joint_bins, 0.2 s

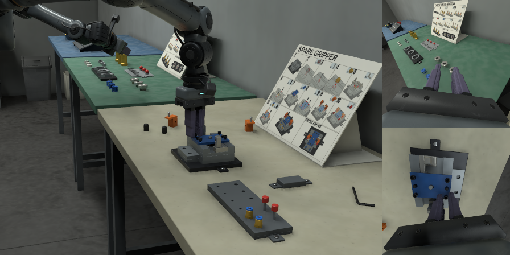R joints 99 43 -117 90 -70 6 31, 521 -303 73, -1 -1 -100, -96 -26 1, 16. L joints 50 76 -78 124 18 -95 -108, 496 477 190, 57 72 -38, 66 -69 -32, 29. Torso joints 438. Base. Camera 91 -1489 455, 32 90 -28, 94 -33 2

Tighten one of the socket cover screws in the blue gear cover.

130 129 129 129 126 129 128 43 128 128 128 128 128 128 128 78 128 128 128 128
